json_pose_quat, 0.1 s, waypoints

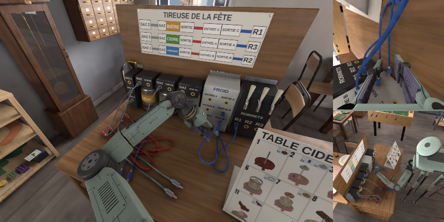R 734 12 59, 16 -69 -71, -13 70 -71, 30. Base. Camera 235 33 562, 72 30 -63, 38 -92 0
{"arm": {"position": [0.734, 0.012, 0.059], "rotation": [0.050, -0.089, 0.920, -0.378], "gripper": 0.030}, "base": [0.000, 0.000, 0.000]}

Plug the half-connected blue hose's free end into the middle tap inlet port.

{"arm": {"position": [0.738, 0.004, 0.051], "rotation": [0.048, -0.090, 0.921, -0.377], "gripper": 0.014}}
